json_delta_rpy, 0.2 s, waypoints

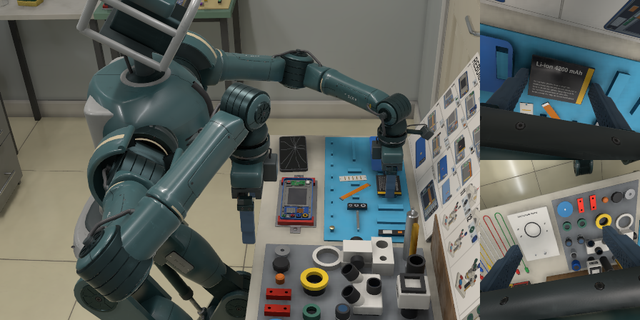R 270 -306 327, 0 0 -100, -1 100 0, 110. L 545 192 26, 0 0 -100, 0 -100 0, 82. Base. Camera 397 -1193 1061, -13 81 -57, 99 11 -6

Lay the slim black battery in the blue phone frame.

{"right": {"position": {"x": 0.1, "y": 0.1, "z": 0.0}}, "left": {"position": {"x": 0.0, "y": 0.1, "z": 0.3}, "grip": 0.72}, "base": {"forward": -0.2, "left": 0.2, "turn_left": 0.0}}
